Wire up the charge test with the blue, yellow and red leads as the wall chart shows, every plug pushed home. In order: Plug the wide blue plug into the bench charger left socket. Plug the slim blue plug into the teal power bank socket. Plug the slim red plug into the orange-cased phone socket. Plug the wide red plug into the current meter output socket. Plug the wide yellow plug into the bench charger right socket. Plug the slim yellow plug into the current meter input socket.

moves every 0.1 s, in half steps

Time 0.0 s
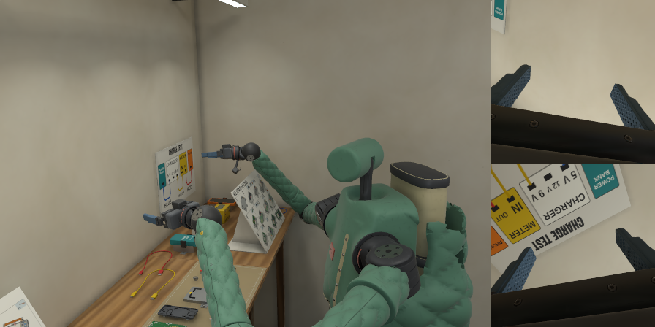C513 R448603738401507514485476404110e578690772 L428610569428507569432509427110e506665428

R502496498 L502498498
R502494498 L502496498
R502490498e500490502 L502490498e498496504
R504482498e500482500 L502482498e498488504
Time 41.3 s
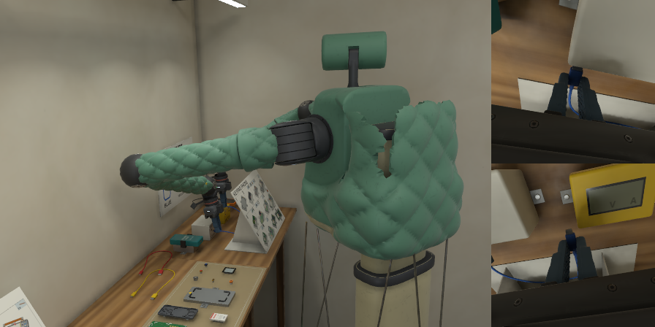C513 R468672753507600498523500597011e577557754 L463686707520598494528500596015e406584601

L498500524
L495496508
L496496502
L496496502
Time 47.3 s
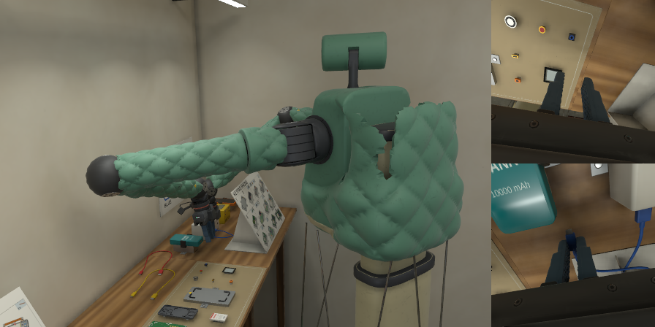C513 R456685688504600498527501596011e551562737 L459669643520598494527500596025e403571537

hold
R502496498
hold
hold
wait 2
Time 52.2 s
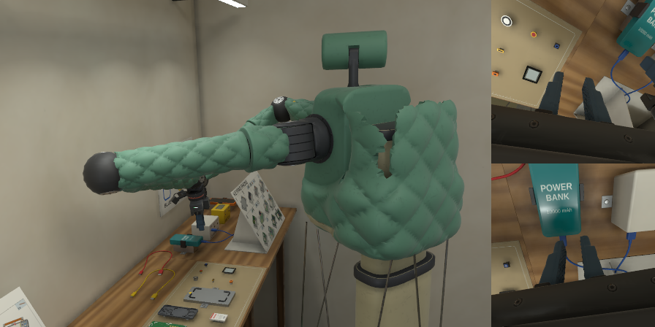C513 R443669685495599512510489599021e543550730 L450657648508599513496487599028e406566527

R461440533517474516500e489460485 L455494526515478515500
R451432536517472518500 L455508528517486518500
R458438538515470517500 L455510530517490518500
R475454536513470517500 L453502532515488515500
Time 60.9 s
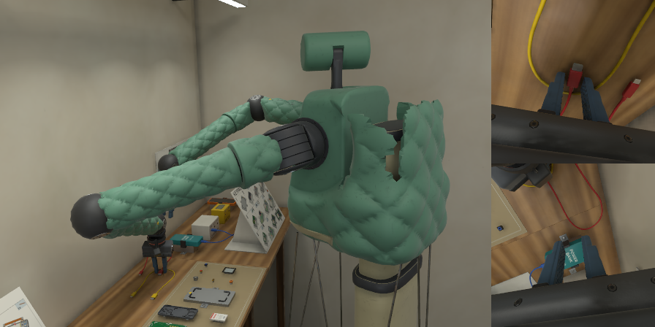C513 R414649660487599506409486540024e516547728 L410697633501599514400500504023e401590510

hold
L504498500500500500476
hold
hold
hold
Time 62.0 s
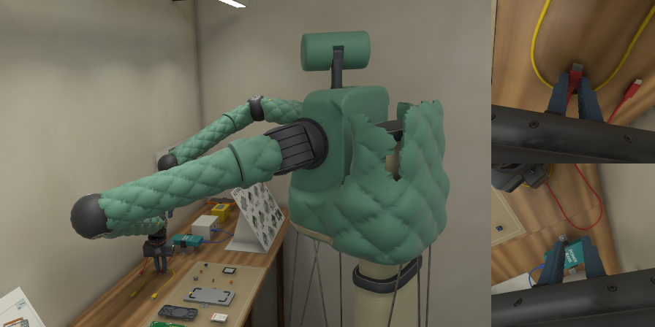C513 R413649661487599506409486539024e516547728 L411695632500599514400499504015e401590509

R476506498500494500500 L542464480501500512500
R469514489500494500500 L553464473501500516500
R462530471500492502500 L561472471500500520500
R456544456500492502500e445550443 L559484471500500520500
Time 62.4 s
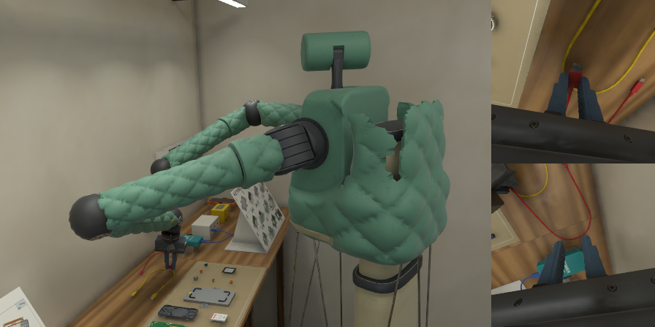C513 R406654657487599505407486534024e511552724 L422689627488598515401487504015e402589504

R453556444502492502500 L548492476501500516500e502508500
R452562435502492500500 L538496481501500512500e500504502
R456566428500492500500 L523496490501500508500
R464564429500492502500
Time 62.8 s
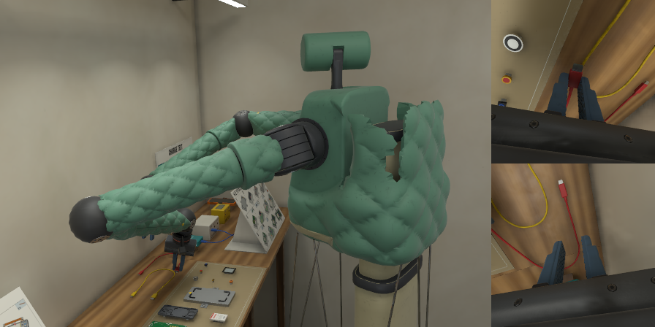C513 R396668643488599504405487529024e500562710 L428689623480597515402479504014e403590503

R472560429
R480558432500496502500e458560426 L504496502
R487548443
R490538453
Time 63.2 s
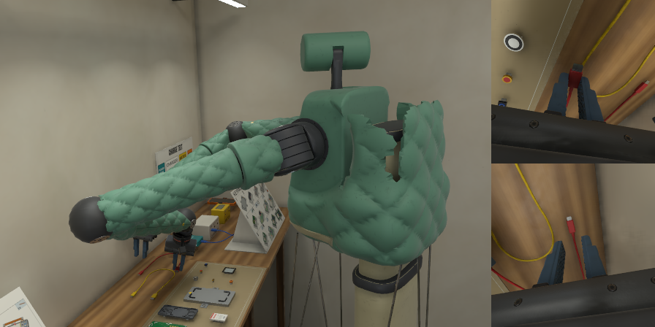C513 R391678631487599504405486527024e493572698 L428689624480597515402480504014e403590504

R496520474
hold
hold
hold
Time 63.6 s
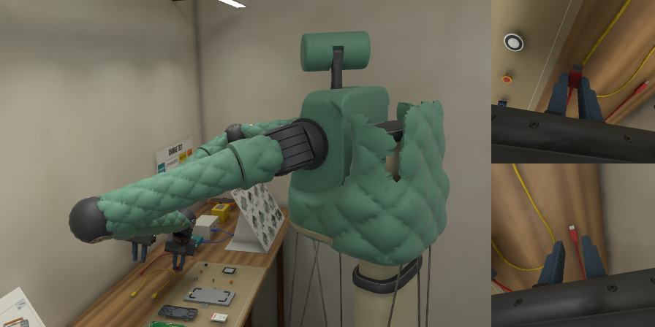C513 R391681628487599504405486527024e491574695 L428689624480597515402480504014e403590504

hold
R501512506
R501530514500500500497
R500546520
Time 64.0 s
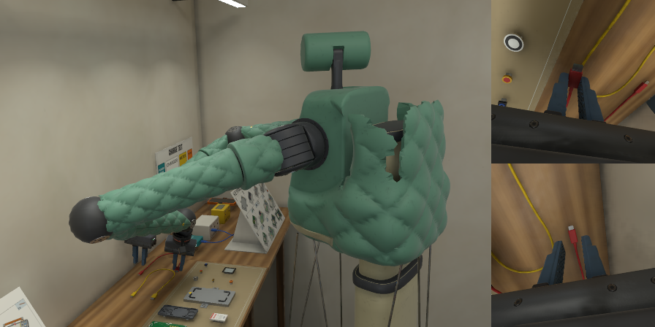C513 R390686630487599504405486527024e492577695 L428689624480597515402480504014e403590504

R500548520e498544482
R503542514500502500500
R504532504
R502520500
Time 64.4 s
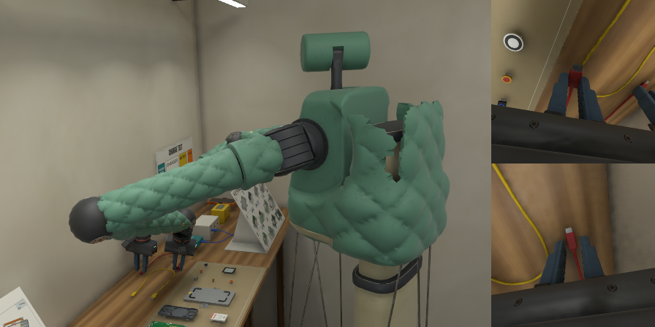C513 R390695632487599504405487528021e492582694 L428689624480597515402480504014e403591504

R502514500500500502500
hold
R504500500
hold
R504498500500500500494
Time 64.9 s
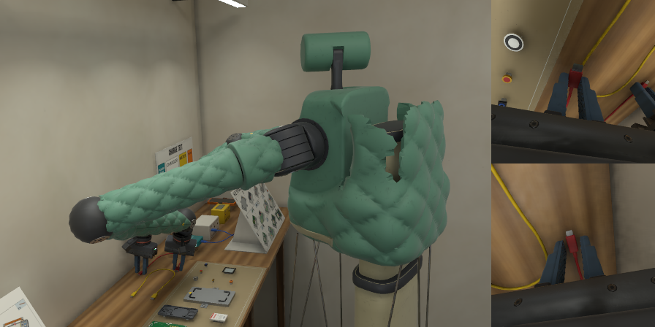C513 R390696632486599504405486528021e492584693 L428689624480597515402480504014e403591504

hold
hold
hold
R506498499500500498500
R510498497499500494500
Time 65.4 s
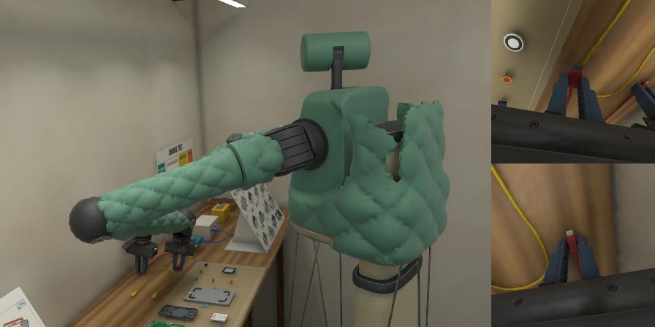C513 R390696632487599504405487528015e492584693 L428689624480597515402480504014e403591504

R516498495497500490500
R518498496495500488500
R516498495495500488500
R516498495497500488500
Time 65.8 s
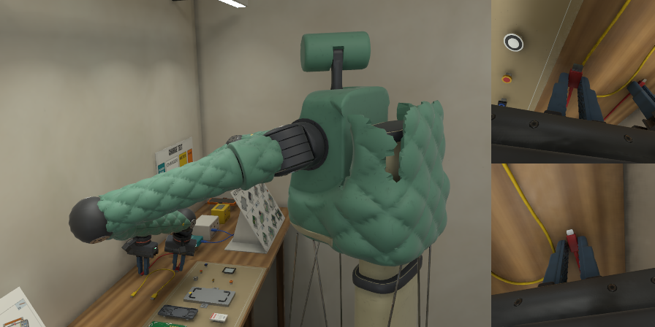C513 R393697631495600501404495528015e492586693 L428689624480597515402480504014e403591504

R514498495497500490500
hold
R504496500
hold
R502496500500500500485
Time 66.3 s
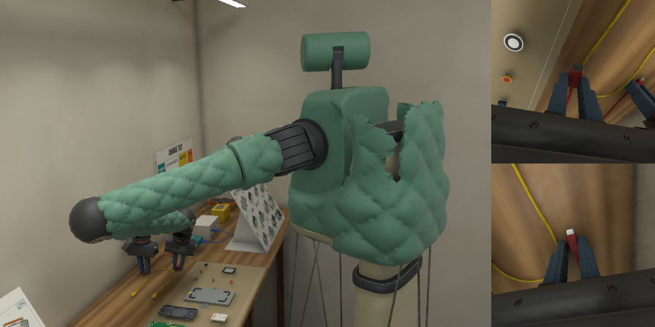C513 R394697631500600500404500528015e492587692 L428689624480597515402480504014e403591504

hold
R504498500
hold
hold
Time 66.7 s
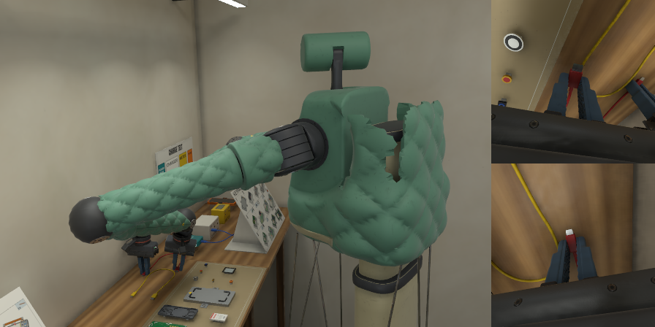C513 R394697631500600499404500528011e492587692 L428689624480597515402480504014e403591504

hold
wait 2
R502476502e495492490 L507480507500504500500
R506450505502502500500 L511462513500506500500
R515418513502510500500 L518438524498508500500
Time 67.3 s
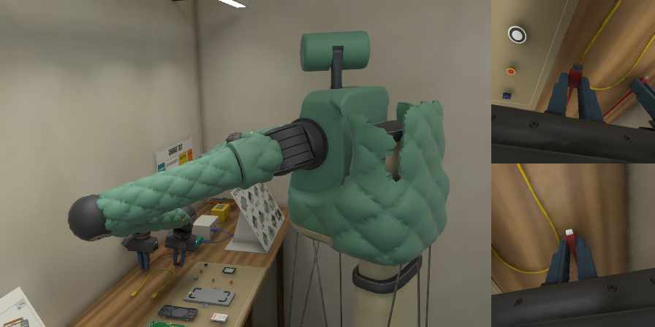C513 R395691632500600500404500529011e492583694 L429684625481597516402480506014e402589504

R528404521502520500500e513446537 L526428528498510498500
R537390531502526500500e516432546 L529416533498510498500
R541392536502528500500e520434546 L527418533498510500500
R538394546502530498500e528438549 L527416539500516500500
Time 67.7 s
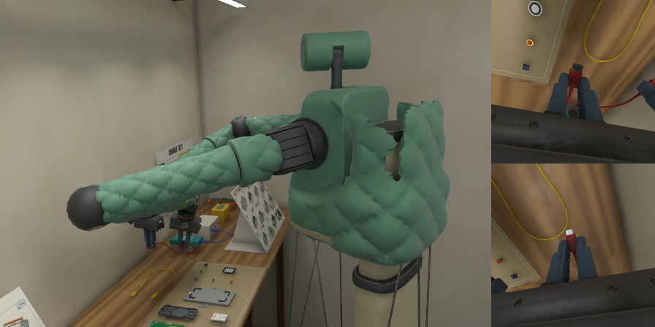C513 R402669638499600502411498546011e497567705 L434668632483597516403480514014e400584509

R535402555502530498500e530448547 L524422542498520498500
R530410569500530498500e532456549 L524426550498528496500
R525422579498528498500 L523434558498534496500
R520434588498524498500 L522442566498538496500
